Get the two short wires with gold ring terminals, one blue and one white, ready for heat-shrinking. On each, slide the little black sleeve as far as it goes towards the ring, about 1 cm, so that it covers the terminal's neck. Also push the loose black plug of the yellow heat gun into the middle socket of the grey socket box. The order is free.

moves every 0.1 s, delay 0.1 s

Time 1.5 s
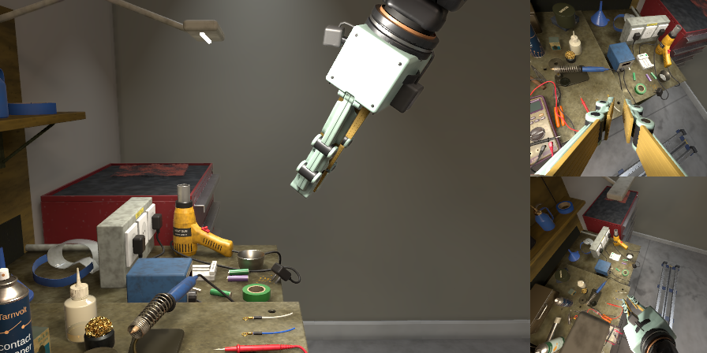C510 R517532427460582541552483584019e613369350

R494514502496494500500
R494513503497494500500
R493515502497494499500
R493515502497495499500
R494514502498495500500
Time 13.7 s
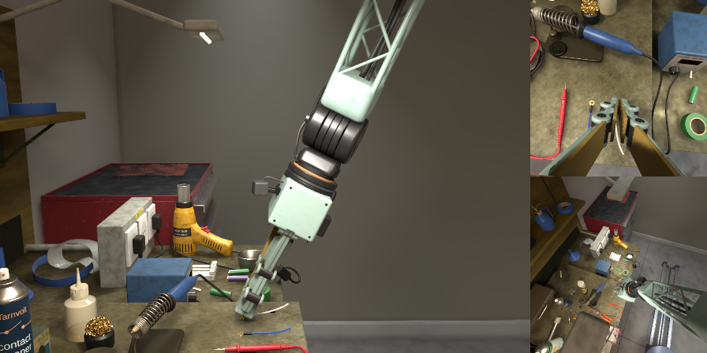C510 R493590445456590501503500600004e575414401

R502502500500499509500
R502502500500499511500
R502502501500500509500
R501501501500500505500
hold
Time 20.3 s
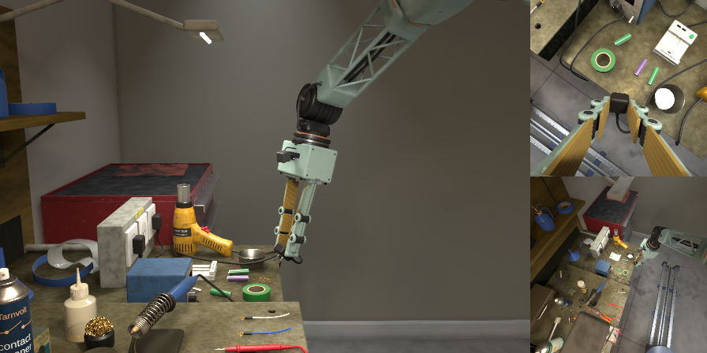C510 R514586517478597489453499588035e587447440

R486487506501502504500
R477481511500505508500
R469481514498508512500
R463483516497509515500
R459486517497510517500
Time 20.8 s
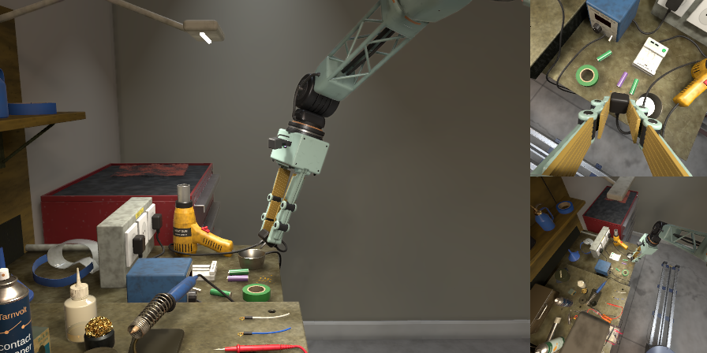C510 R503578522466594490461495592035e588447440

R455491516496510518500
R452495514496510518500
R449500513495510518500
R449503513495510518500
R449506515495510519500
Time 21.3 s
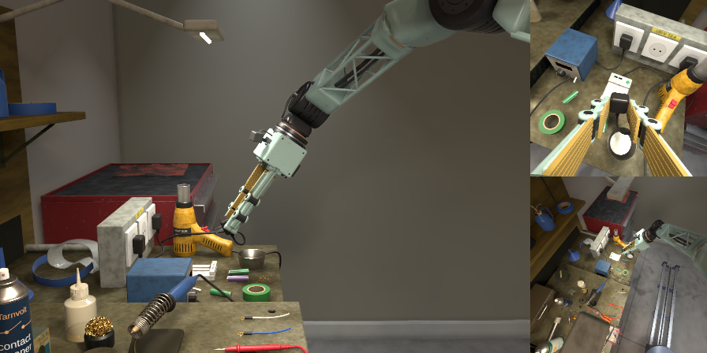C510 R478575530441580491479496598035e586459445

R449509516495511519500
R451512517495511519500
R452515518495510518500
R454516517498508517500
R458515513500506515500
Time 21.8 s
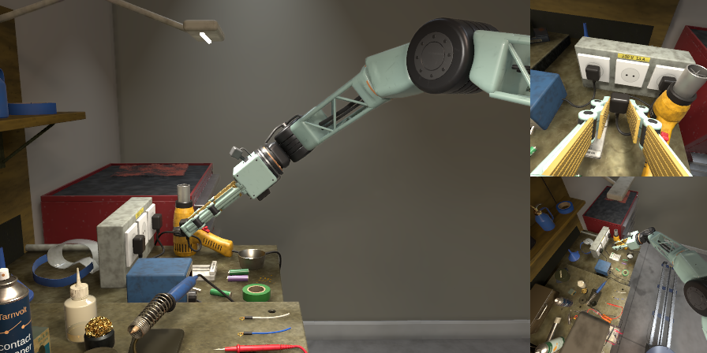C510 R452581539421561495496503600035e579483450

R467510508502504511500
R478506504503502506500
R489503501503501503500
hold
R500500500
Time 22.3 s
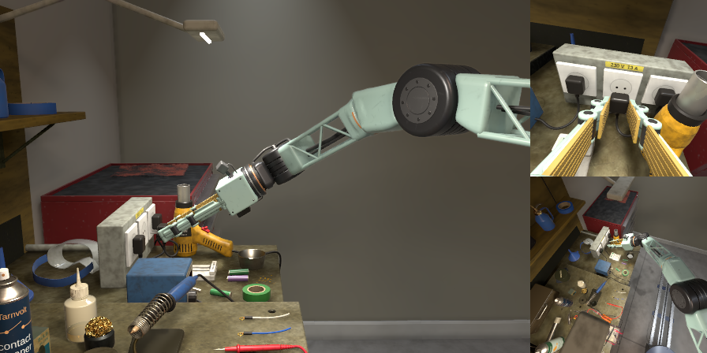C510 R440585542414551499499499600035e575501451

hold
R499500500
R496500501
R492501501
R491501500500500501500
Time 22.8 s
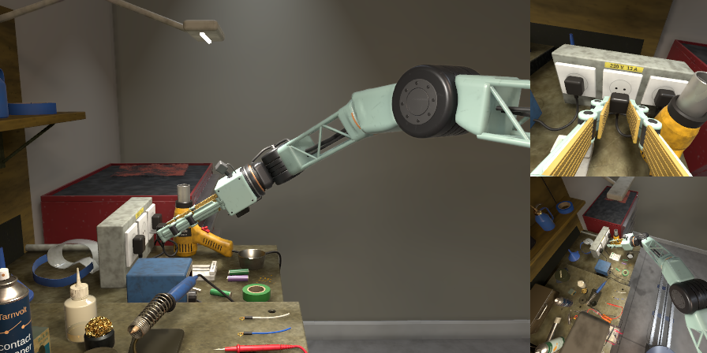C510 R439585542414551499499500600035e574502451

R492501500
R493500500
R492500500
R490500500
R488500500
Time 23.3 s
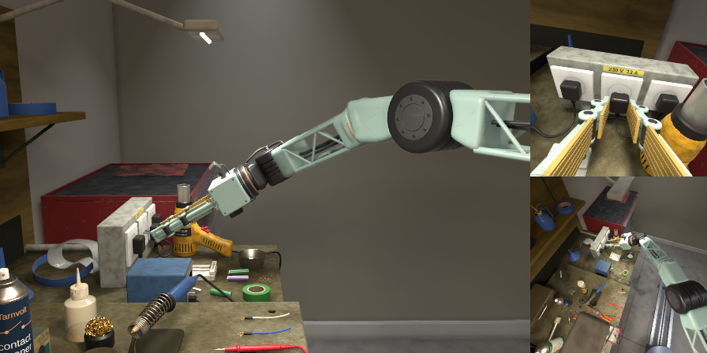C510 R435585542414551499499500600035e572508450

R486500500
R485500500
R484500501
R483501500e494563496
R485501500e495552496
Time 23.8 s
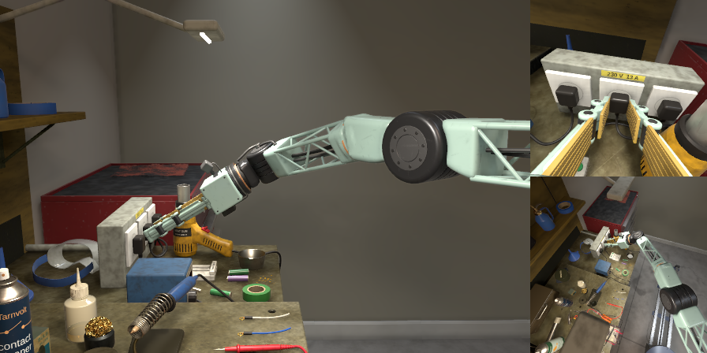C510 R431585542414552498498500600035e570520449

Re495533496
R499502500500500500500e500492501 B500500500
hold
hold
hold
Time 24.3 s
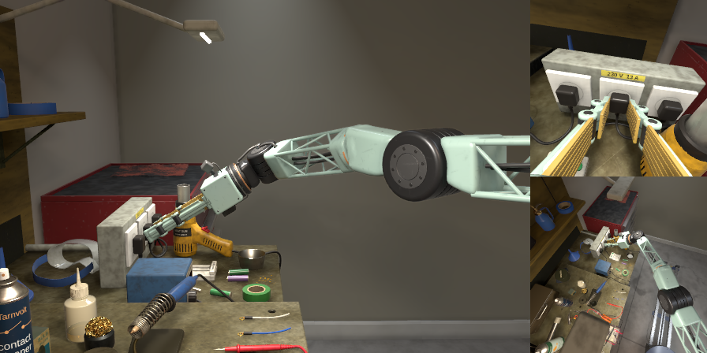C510 R431585542415552497497500600035e571528449

hold
R499502499
R500501499
hold
hold
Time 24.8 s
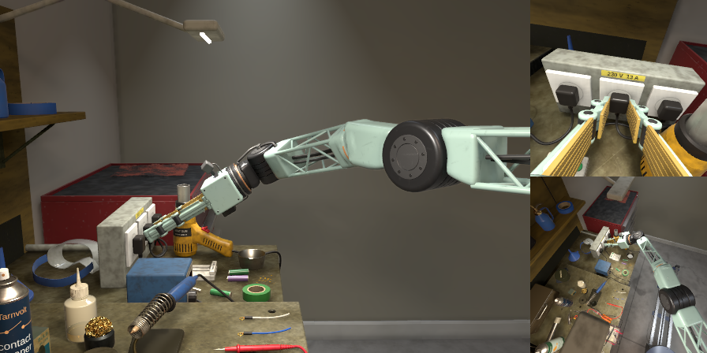C510 R431585542414552498497500600034e571524449

R499501499
R501501499
R502501500
R503501500
hold
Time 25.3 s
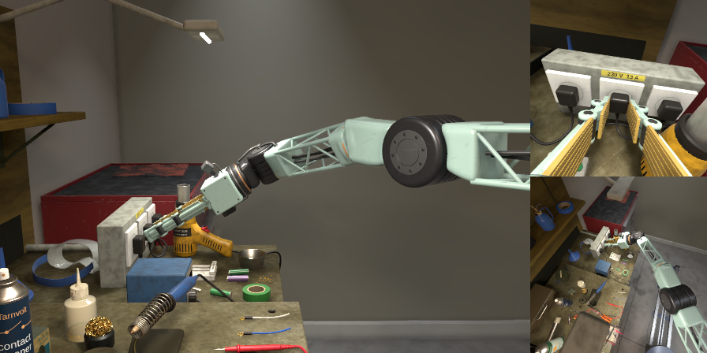C510 R431585542414552498498500600034e570522449

hold
R502501499500500499511
hold
hold
hold
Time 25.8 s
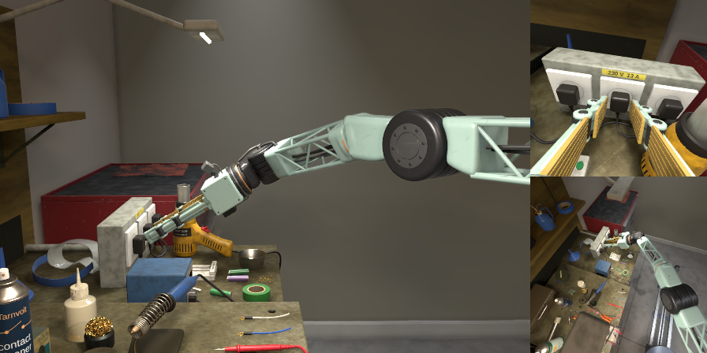C510 R431585542415552498498500600046e570519449

R501499500
R505498499499500499500
R510494498498500499500
R517487496497500498500
R522484493496499497500
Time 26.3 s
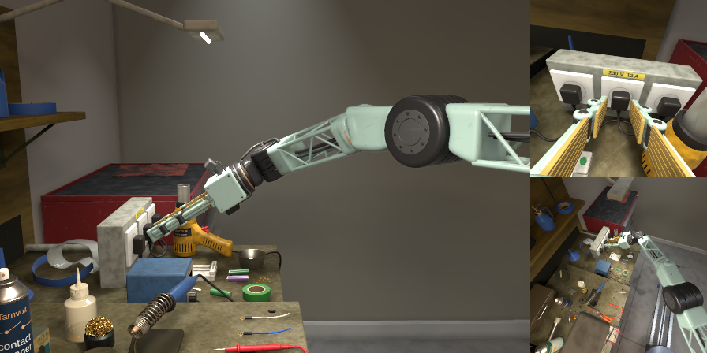C510 R435583542415553497498503600046e572508450

R528476491497499497500
R533473493498499496500
R537466495499499497500
R538463498500499498500
R536460498501498500500
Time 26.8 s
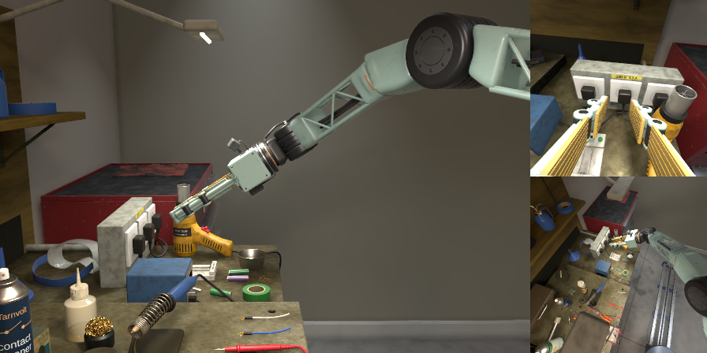C510 R451570539416554497499505600046e579481450

R532460498503498500500
R523469498503498500500
R513478497
R506490499500498499500
hold
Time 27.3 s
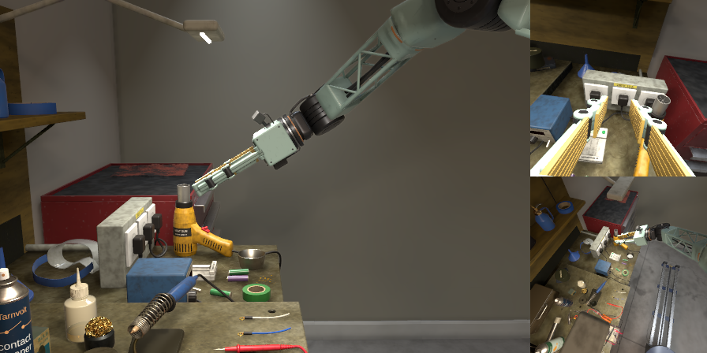C510 R463553538415552499499500600046e589458447

hold
hold
hold
hold
hold
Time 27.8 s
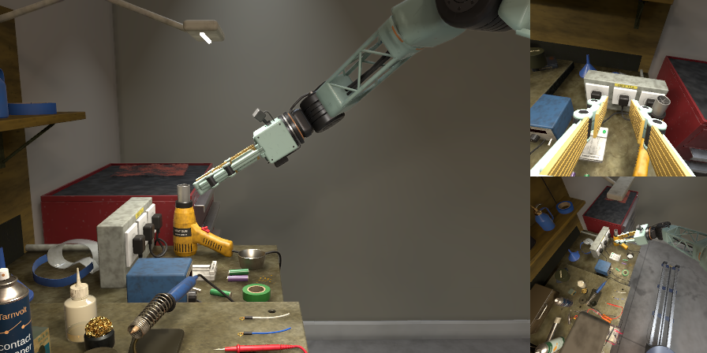C510 R464553538415553497497501600046e589458447

hold
hold
hold
hold
hold
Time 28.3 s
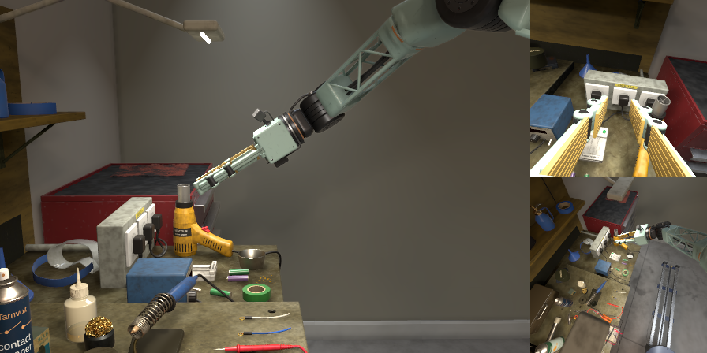C510 R464553538415553497497501600046e589458447

done
